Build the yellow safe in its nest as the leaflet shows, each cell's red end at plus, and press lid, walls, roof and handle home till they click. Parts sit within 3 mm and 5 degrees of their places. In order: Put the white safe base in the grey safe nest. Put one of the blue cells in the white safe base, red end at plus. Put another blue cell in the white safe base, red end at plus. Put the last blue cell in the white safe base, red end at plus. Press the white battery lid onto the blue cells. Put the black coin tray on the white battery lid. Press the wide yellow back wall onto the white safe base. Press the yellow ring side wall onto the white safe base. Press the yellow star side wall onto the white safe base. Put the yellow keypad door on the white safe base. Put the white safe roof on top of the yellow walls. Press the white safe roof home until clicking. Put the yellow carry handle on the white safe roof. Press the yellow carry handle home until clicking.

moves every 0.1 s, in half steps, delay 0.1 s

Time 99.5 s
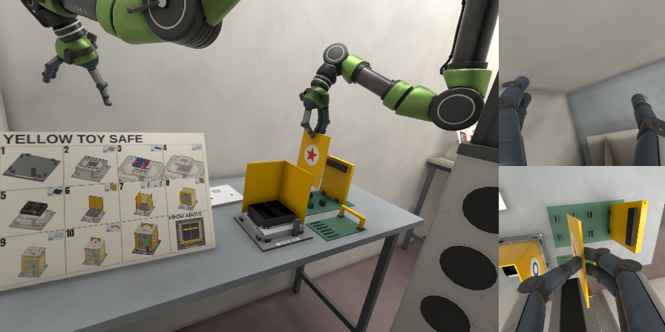C519 R558531455515599508586483549000t500493644i512507646m488507646e630504411 L388518428464581547593535512126t500575645i512426647m488426647e473476370

R450376401
R444388392497502500500
R436402383493502503500
R426438379490502503500
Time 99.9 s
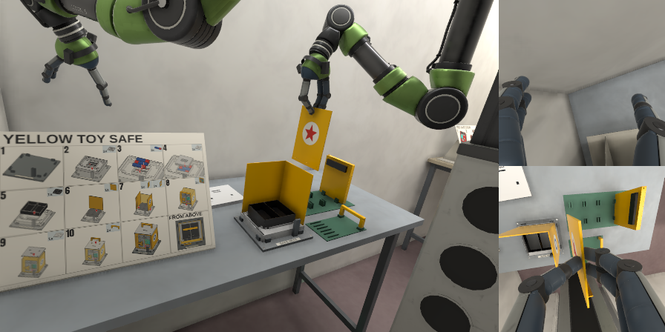C519 R550514440515599507586483548000t500493644i512507646m488507646e624504416 L388518428464581547593535512126t500575645i512426647m488426647e473476370

R418484380486500500500
R414538393488498496500
R413580409495496494500t500528482m500476486
R415612423502498494500
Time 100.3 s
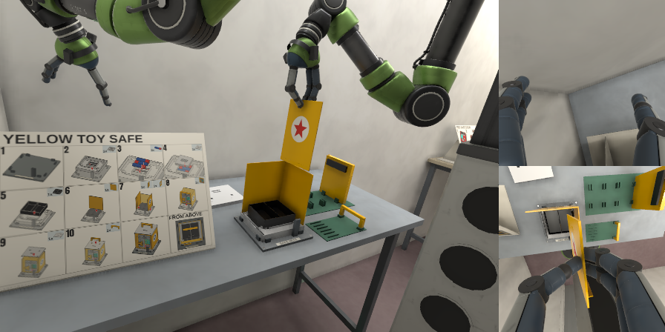C519 R536512421516599502586485550000t500493644i512507646m488507646e614504419 L388518428464581547593535512126t500575645i512426647m488426647e473476370

R419630435506500495500
R423638446510502497500
R426640455513504502500
R437628468512502504500
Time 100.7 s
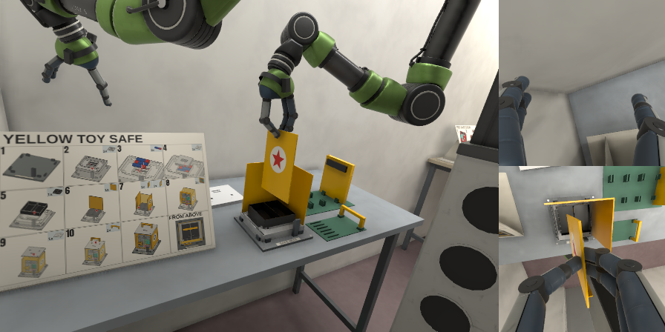C519 R523533411520598506585480549000t500493644i512507646m488507646e609504417 L388518428464581547593535512126t500575645i512426647m488426647e473477370

R450606481511502505500
R467576491
R484542498
R496518499
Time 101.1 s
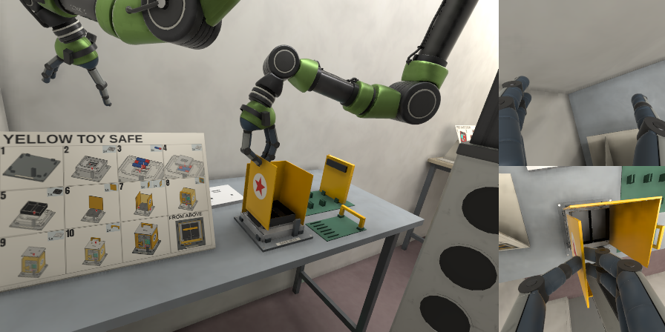C519 R514550407519598511586478547000t500493644i512507646m488507646e605503416 L388518428464581547593535512126t500575645i512426647m488426647e473477370

hold
hold
hold
R502500501
R499500504t500527483i500475485
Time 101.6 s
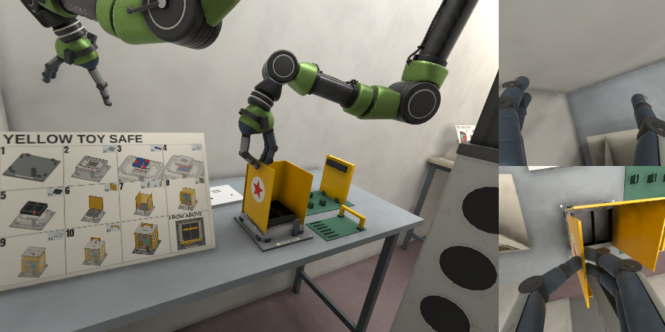C519 R514551407518598511586479547000t500493644i512507646m488507646e605503416 L388518428464581547593535512126t500575645i512426647m488426647e473477370

R497502508
R496502509
R499504509
R500506507
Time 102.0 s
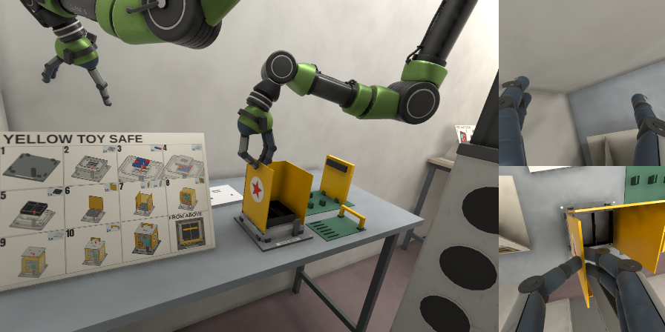C519 R513552408518598511586479547000t500493644i512507646m488507646e604503416 L388518428464581547593535512126t500575645i512426647m488426647e473477370

R501510506
R502512501
R502512501
R503512500
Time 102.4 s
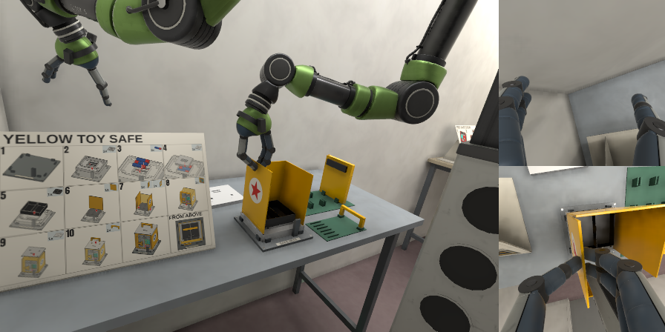C519 R512553409518598511586479547000t500493644i512507646m488507646e604503416 L388518428464581547593535512126t500575645i512426647m488426647e473477370

R503512502
R504512501
R503512502498498499500
R504512501
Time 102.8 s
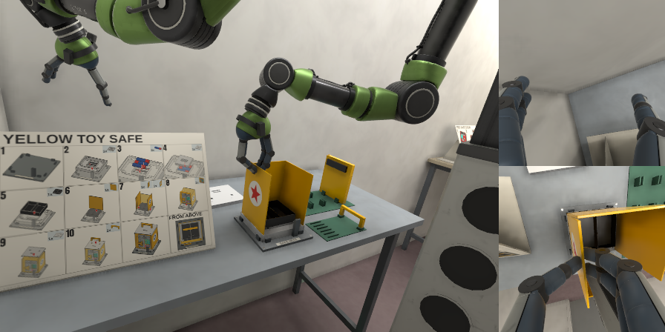C519 R512555409518598511586479547000t500493644i512507646m488507646e604503416 L388518428464581547593535512126t500575645i512426647m488426647e473477370

R502512501
R503512500
R503510500
hold
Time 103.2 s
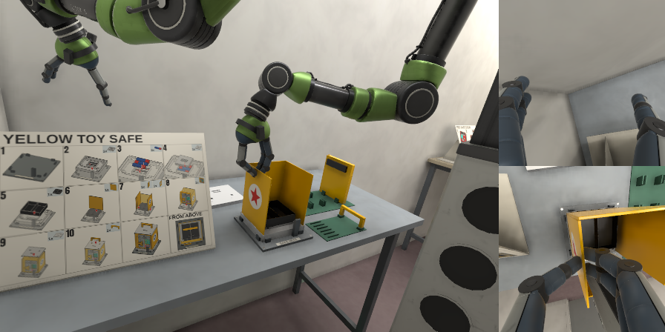C519 R512558410519598511585478548000t500493644i512507646m488507646e604503416 L388518428464581547593535512126t500575645i512426647m488426647e473477370

R503498500
hold
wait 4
R506506499
R506512499
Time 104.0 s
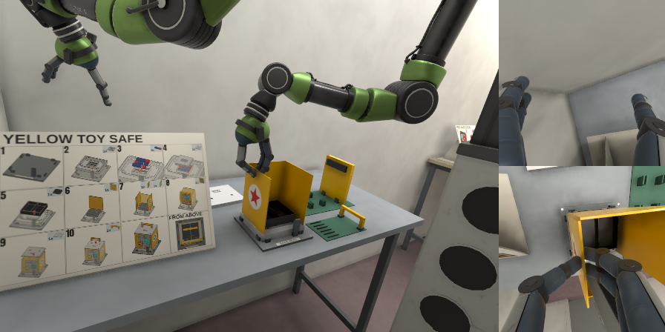C519 R512558410519598511585479548000t500493644i512507646m488507646e603503416 L388518428464581547593535512126t500575645i512426647m488426647e473477370

R506518499
R504522501
R506522502t500526484m500475485
Rt500528482i500476487m500476487
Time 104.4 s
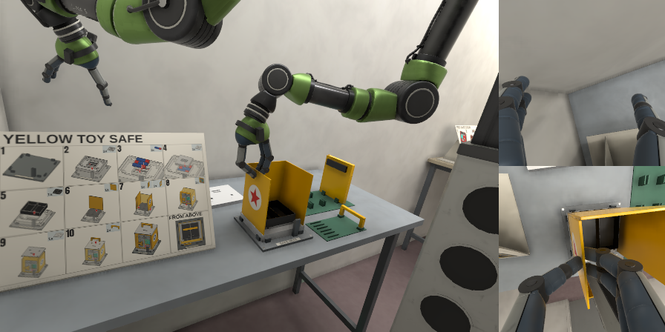C519 R512559409518598511585479548000t500494643i512507645m488507645e603503416 L388518428464580547593535512126t500575645i512426647m488426647e473476370

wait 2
R504514501500500500500t500515492i500487494m500487494
R503508500t500499500i500499500m500499500
R503506500t500498500i500501500m500501500
R503502500t500496501i500501500m500501500
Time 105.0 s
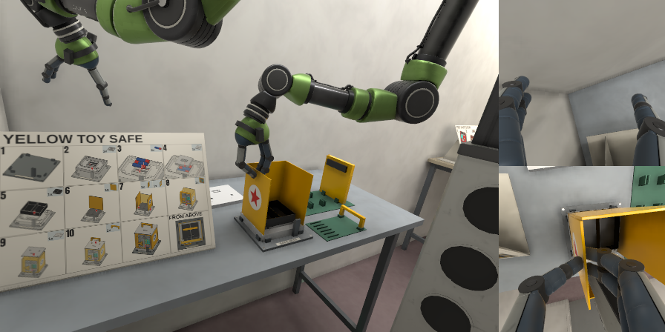C519 R512559409518598511585479548000t500495642i512509646m488509646e603503416 L388518428464581547593535512126t500575645i512426647m488426647e473476370

R503496500t500496500i500502499m500502499
R503488500t500490501i500507499m500507499
R503470500t500482502i500518500m500518500
R508450503t500476502i500525500m500525500
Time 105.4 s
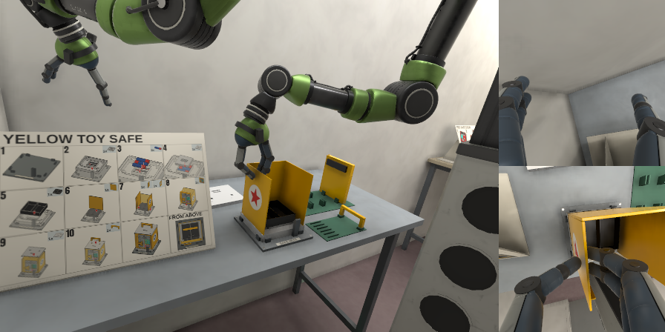C519 R512559410518598511585479548006t500489643i512512646m488513646e604503416 L388518428464581547593535512126t500575645i512426647m488426647e473477370

R527430524494496501500t500481502i500519501m500519501
R553422550488492499500i500510500m500510500
R582436581483488500500t500495500
R605456601481486499500
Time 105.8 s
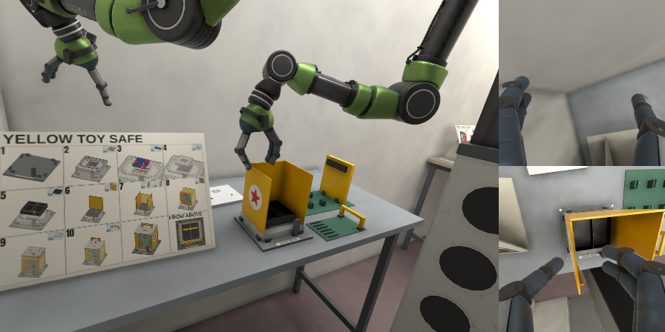C519 R515549413518598508585481550051t500466646i512534646m488534646e606503417 L388518428464581547593535512126t500575645i512426647m488426647e473477370

R621480613480486501500
R626492616484488501500t500499500
R627502615488490504500
R627506615492494504500
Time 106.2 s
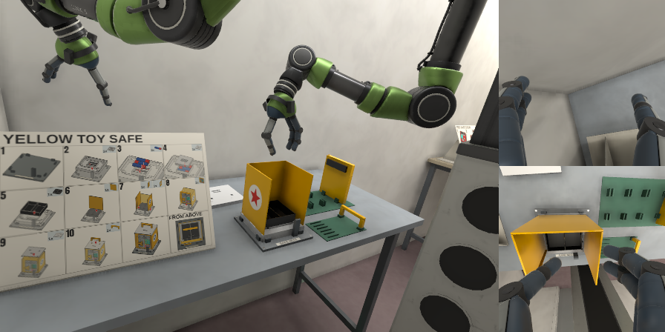C519 R533544430517599499581487558053t500465645i512535646m488535646e619505418 L388518428464581547593535512126t500575645i512426647m488426647e473477370

R629508612495498504500
R629510612498502503500
R632512611502506504500
R633514609507508505500
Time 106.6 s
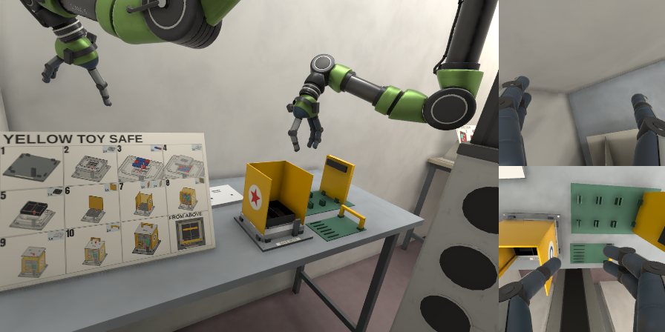C519 R553545449513599495580492560054t500464645i512535646m488535646e629504412 L388518428464581547593535512126t500575645i512426647m488426647e473476370

R634514608509510504500
R634518605512512504500
R630524600514514505500
R622534591515514503500
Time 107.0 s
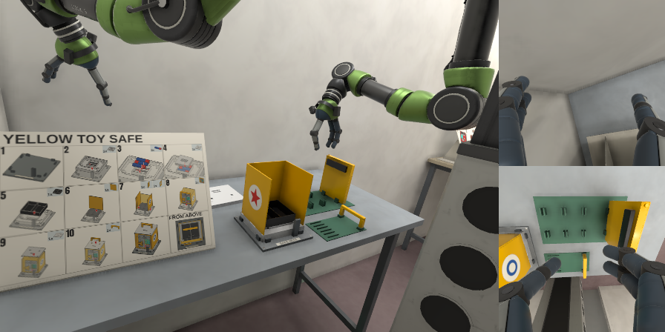C519 R577547469509600498584494554054t500464645i512535646m488535646e628503405 L388518428464581547593535512126t500575645i512426647m488426647e473476370

R593544569513510502500
R560550543510506500500
R531538522
R514522508
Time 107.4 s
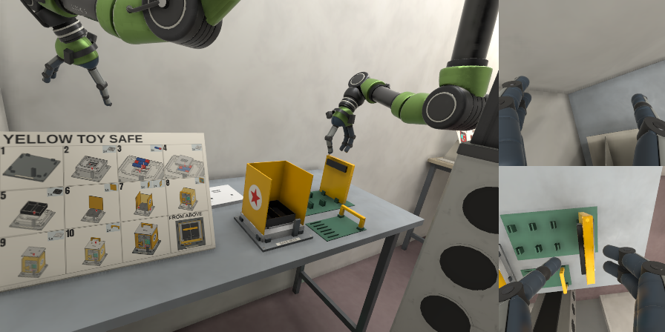C519 R591553480506600503587493549054t500464645i512535646m488535646e626503404 L388518428464581547593535512126t500575645i512426647m488426647e473476370

hold
hold
hold
R503520500t500504500i500496500m500496500
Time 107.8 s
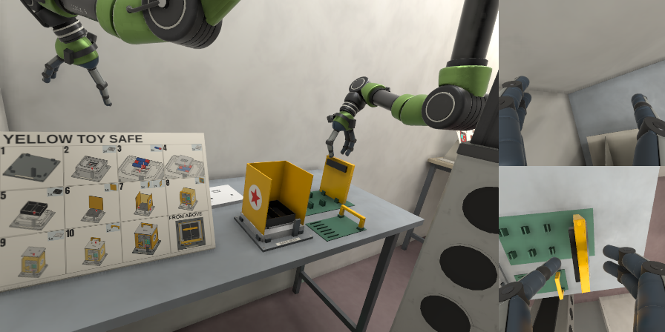C519 R592556481507600505587491549054t500464645i512535646m488535646e625503404 L388518428464581547593535512126t500575645i512426647m488426647e473476370

R503540500t500505500i500495500
R503556500t500505500m500495500
R503554500500502500500t500505500i500495500m500496500
R503538500t500505500i500495500m500496500
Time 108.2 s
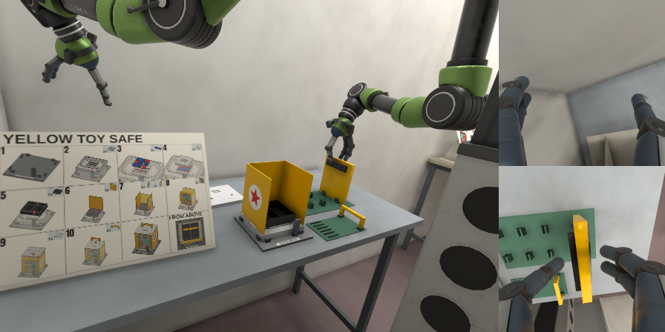C519 R592562481508600504587491549045t500469645i512531646m488531646e625503404 L388518428464581547593535512126t500575645i512426647m488426647e473476370

Rt500505500i500495500m500496500
Rt500505500i500495500m500496500
Rt500505500i500495500m500496500
Rt500505500i500495500m500496500
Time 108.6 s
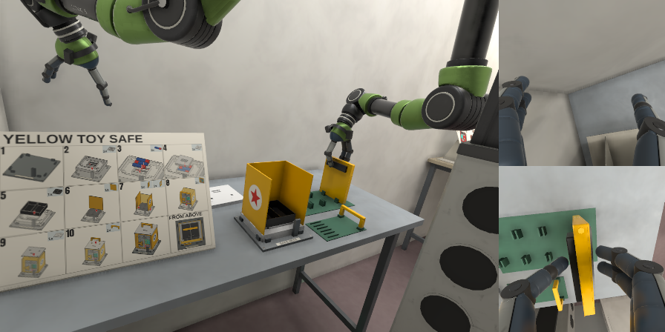C519 R592566481508600505587491548034t500474645i512525646m488527646e625503404 L388518428464581547593535512126t500575645i512426647m488426647e473476370

Rt500505500i500495500m500496500
Rt500505500i500495500m500496500
Rt500500501i500500501m500496500
Rt500499500m500496501
Rt500502499i500498499m500501500
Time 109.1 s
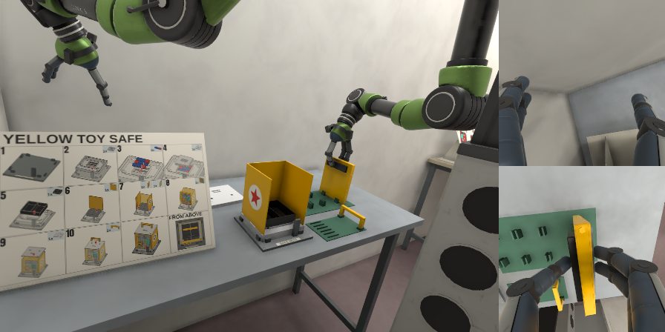C519 R592566481508600505587491548027t500478646i512522647m488522646e625503404 L388518428464581547593535512126t500575645i512426647m488426647e473476370

Rt500509497i500493498m500497499
Rt500516494i500488496m500492497
Rt500519493i500486495m500487496
Rt500517493i500485495
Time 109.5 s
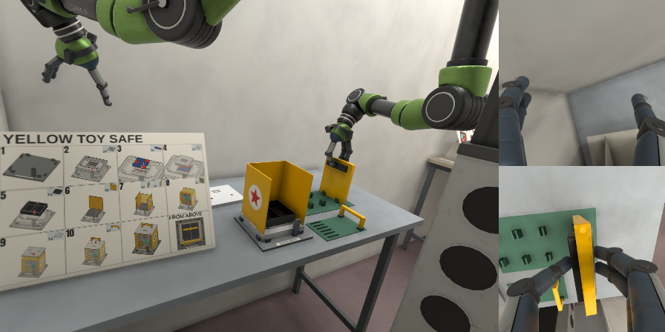C519 R592566481508600505587491548023t500481645i512521647m488522646e625503404 L388518428464581547593535512126t500575645i512426647m488426647e473476370

R503486500t500516494m500487496
R503464500
R500438497502496501500
R495418494507486500500
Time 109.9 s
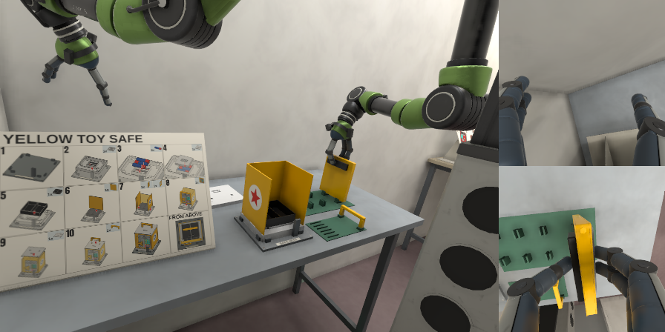C519 R592563481507600505587491548023t500481645i512521647m488521646e625503404 L388518428464581547593535512126t500575645i512426647m488426647e473476370

R482410484518462503500
R465412473534430504500
R453420462547404506500
R446430455553390508500
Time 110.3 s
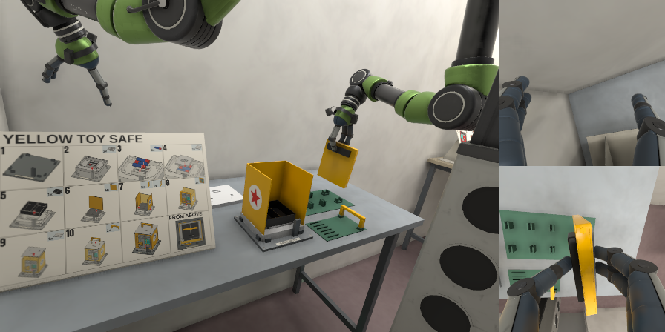C519 R587547478501597522567483572023t500481645i512521647m488521646e629502398 L388518428464581547593535512126t500575645i512426647m488426647e473476370

R445438453554384507500
R443444452554382507500
R445448453553382505500
R446450452553380505500
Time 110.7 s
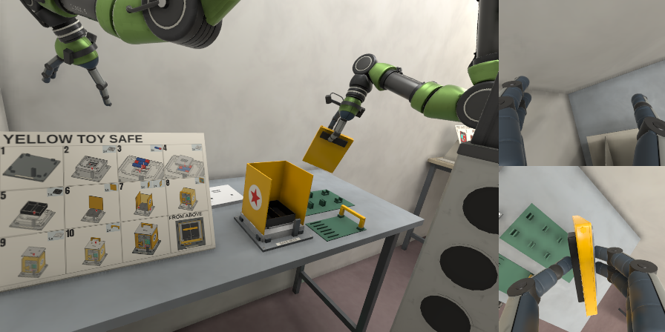C519 R578538472478588543519461590023t500481645i512521647m488521646e636500392 L388518428464581547593535512126t500575645i512426647m488426647e473476370

R446450452553380505500
R447452447553380505500
R448452441551380507500
R449454437549380508500
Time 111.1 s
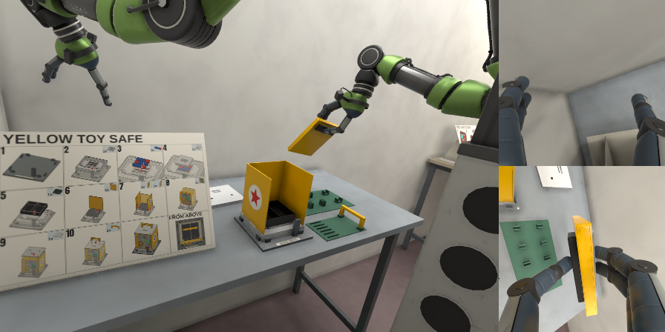C519 R567529462442572538458433562023t500481645i512521647m488521646e647496388 L388518428464581547593535512126t500575645i512426647m488426647e473476370

R451458424542378510500
R455464404531374512500
R465474384516372512500
R477484366508370506500
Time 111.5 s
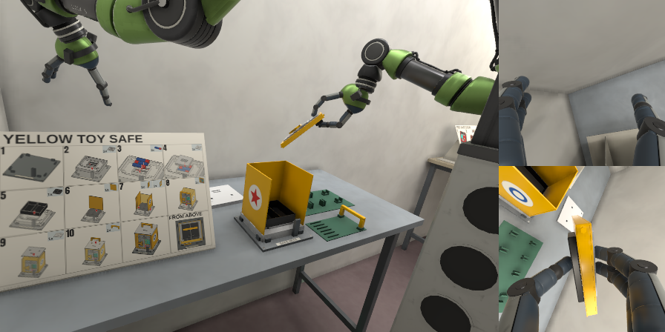C519 R558522447422563501437422507023t500481645i512521647m488521646e651496389 L388518428464581547593535512126t500575645i512426647m488426647e473476370

R490502365507370497500t500515494m500486495
R499522377515372489500
R499542398527374482500
R495556420540378482500
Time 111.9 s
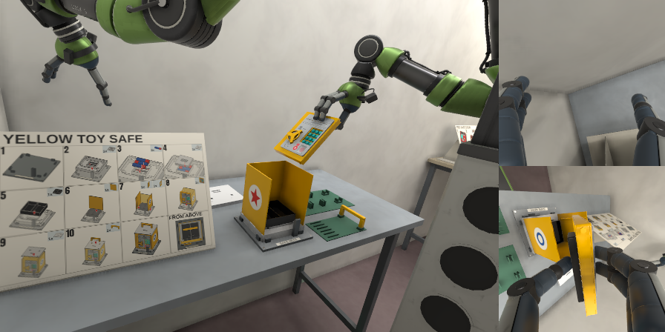C519 R557524427438566458445425463023t500481645i512521647m488521646e651497396 L388518428464581547593535512126t500575645i512426647m488426647e473476370

R488562437549380483500
R479566446556384486500
R472568450561386490500
R462568453565388495500
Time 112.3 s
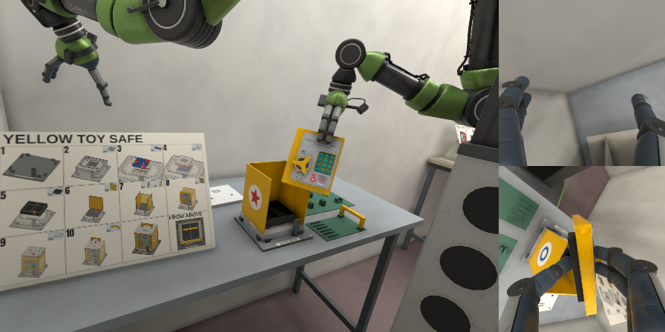C519 R555535416480585451481447417023t500481645i512521647m488521646e646501411 L388518428464581547593535512126t500575645i512426647m488426647e473476370

R450566452566394498500
R441564448564402499500
R439550444553424501500
R443532445
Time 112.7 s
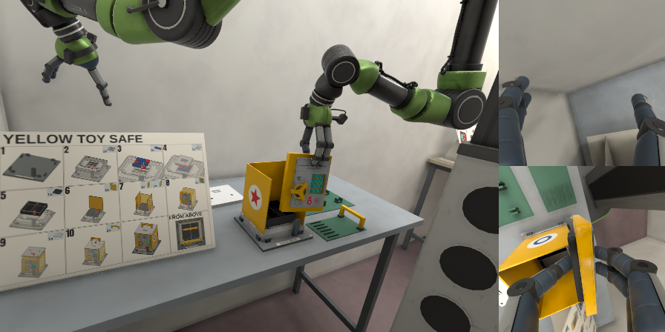C519 R546548408505599486540485410023t500481645i512521647m488521646e633504420 L388518428464581547593535512126t500575645i512426647m488426647e473476370

R460514457
R480504473
R495500489
hold
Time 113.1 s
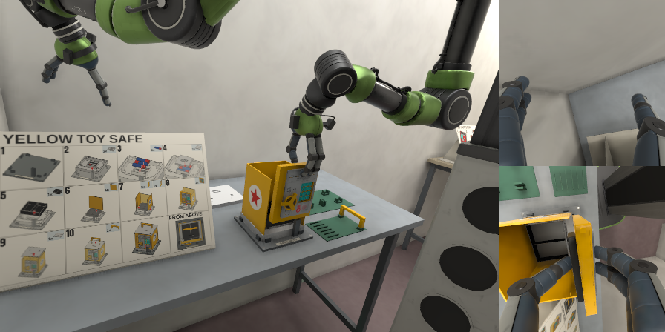C519 R540550402505600492547491412023t500481645i512521647m488521646e627504419 L388518428464581547593535512126t500575645i512426647m488426647e473476370

hold
hold
R494502515
R486508527499500502500
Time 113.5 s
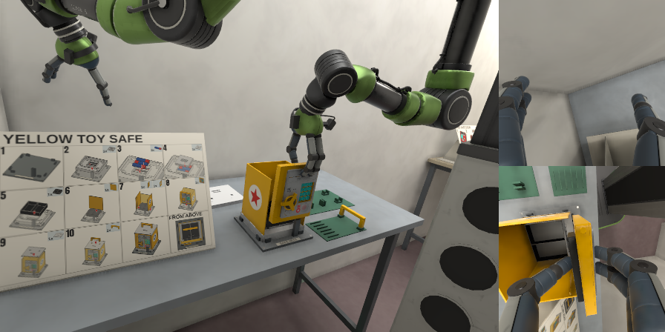C519 R540550402505600491547490412023t500481645i512521647m488521646e627504419 L388518428464581547593535512126t500575645i512426647m488426647e473476370

R484522530
R489532522
R496528512
R502516504
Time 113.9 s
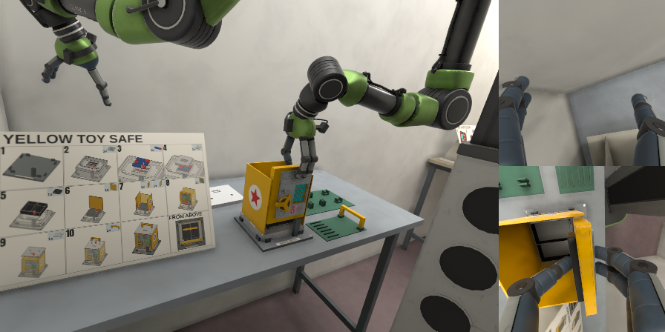C519 R538554407505599491547490412023t500481645i512521647m488521646e627504419 L388518428464581547593535512126t500575645i512426647m488426647e473476370

hold
hold
Rt500514495
hold
R502500501
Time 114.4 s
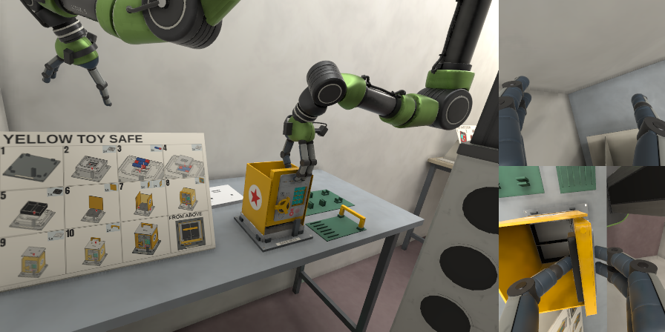C519 R538555407504600491547490412023t500481645i512521647m488521646e627504419 L388518428464581547593535512126t500575645i512426647m488426647e473476370

R500504500
R500508500
R501512498
R503512500
R503512500
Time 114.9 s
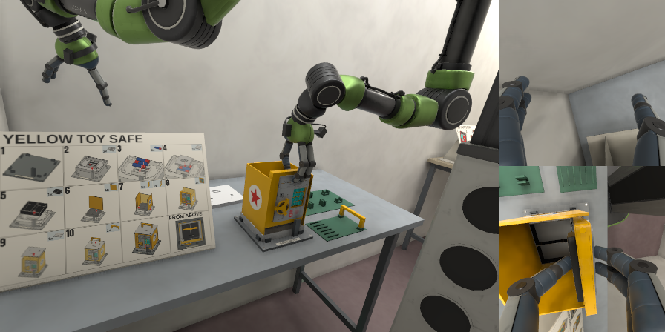C519 R537556407504599491547490412023t500481645i512521647m488521646e627504419 L388518428464581547593535512126t500575645i512426647m488426647e473476370

R502512501
R502512501
R503512500
R504512501
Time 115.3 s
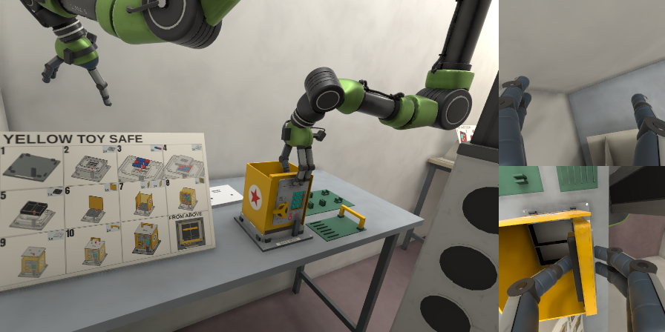C519 R537559407504600491547490412023t500481645i512521647m488521646e627504419 L388518428464581547593535512126t500575645i512426647m488426647e473476370

R504512501
R504512501
R503510500499500502500
R503498500500500500500
